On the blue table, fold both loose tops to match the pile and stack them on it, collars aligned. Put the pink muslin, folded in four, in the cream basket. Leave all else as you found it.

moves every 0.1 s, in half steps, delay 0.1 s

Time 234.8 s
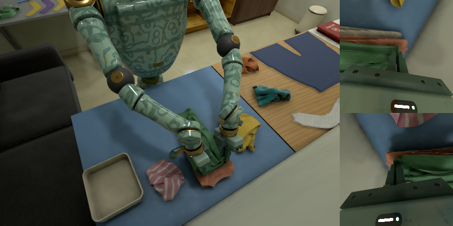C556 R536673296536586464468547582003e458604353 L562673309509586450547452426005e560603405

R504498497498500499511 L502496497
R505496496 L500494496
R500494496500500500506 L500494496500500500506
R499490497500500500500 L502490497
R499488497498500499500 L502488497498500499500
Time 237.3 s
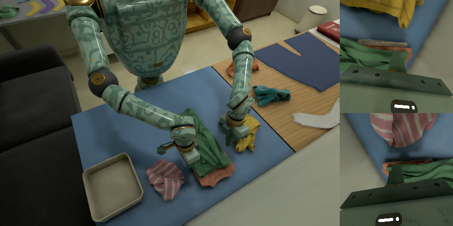C556 R519666301517597480457525587000e446599345 L566666325506597474546475415000e571598409

R472502514512498511500 L502500529517502503500
R482502508508500507500 L500500516511500501500
R491500504504500505500 L500500509504500500500
hold
hold
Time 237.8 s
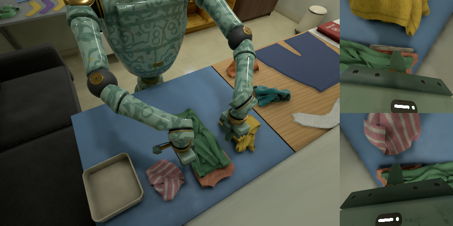C556 R514666303511598486455517588000e446599345 L566666329504598483546483413000e571597409

hold
R500502500 L498502499
R502508501498500499500 L498508499
R506514501497500498500 L499514497498500499500
R508520502497500498500 L497520496497500498500
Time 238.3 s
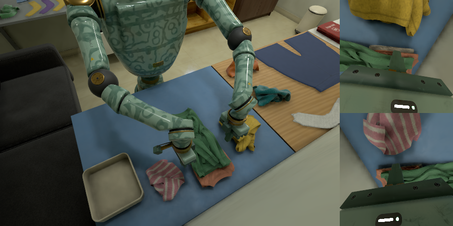C556 R515668303511598485455518588000e446600346 L566668329505598482545482413000e570598408

R511526501497500498500 L497526494495500497500
R512530502497500498500 L497530494
R512532502495500497500 L498530495497500498500
R512532502495500497500 L497530494495500497500
R511528501495502497500 L498526495495500497500
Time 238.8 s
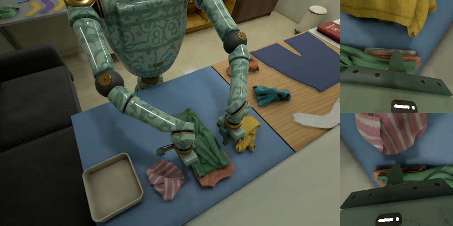C556 R518676303513597482456522587000e451603349 L566676327507598479545478413000e566602408

R508522502 L497524496
R505516503498500499500 L497516496497500498500
R504510500498500499500 L499508497
R502504501 L500502500
hold
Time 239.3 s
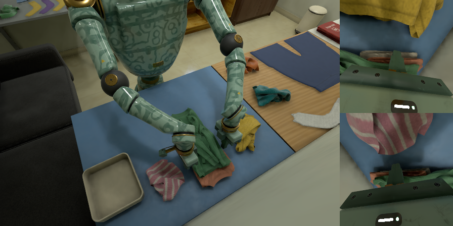C556 R520680304514597480457524587000e453605351 L565680326508597477545476414000e564604407

hold
R500498500
hold
R502498501 L500500500
L498500499
R501498503 L496498500
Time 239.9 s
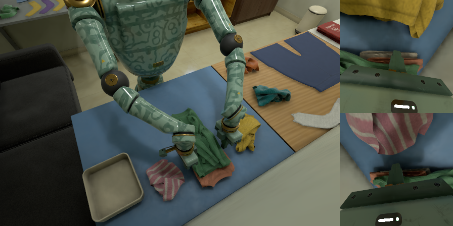C556 R520680304514597480457524587000e453605351 L565680326508597477545476414000e564604407

R503498504
L498498499
R502500501
R502500501 L497498498
L496498500
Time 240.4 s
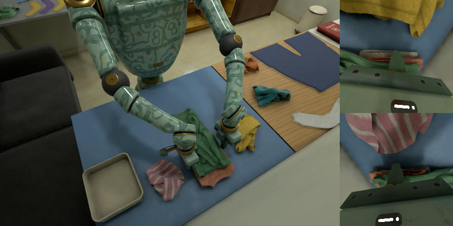C556 R520680304514597480457524587000e454605351 L565680326508597477545476414000e563604407

R503498502
L496500500
hold
R501498503 L497500501
R500498504 L498498503
